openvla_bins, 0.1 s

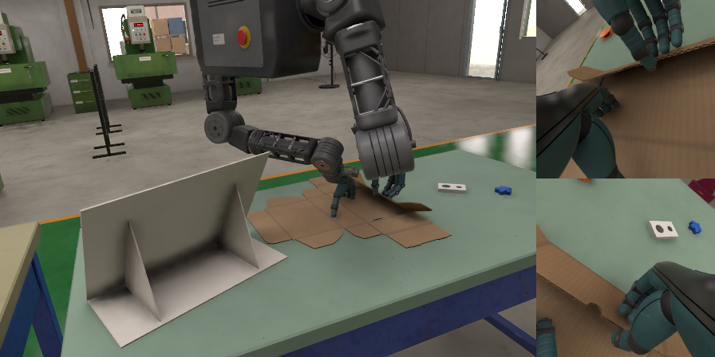R 340 37 1187, -22 95 23, 91 11 41, 20, tips 15 29 125, 21 66 125, 4 63 124, -13 65 121. L 229 86 1208, 1 93 37, -53 32 -79, 96, tips 14 22 117, 19 -119 116, 2 -121 114, -13 -120 114. Base. Camera 521, -7 -94 -35

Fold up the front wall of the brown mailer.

128 128 128 128 128 128 54 128 128 128 128 128 128 128 128 128 128 128 128 128 128 128 128 128 128 255 128 129 128 128 128 128 128 128 128 128 128 128 128 128 128
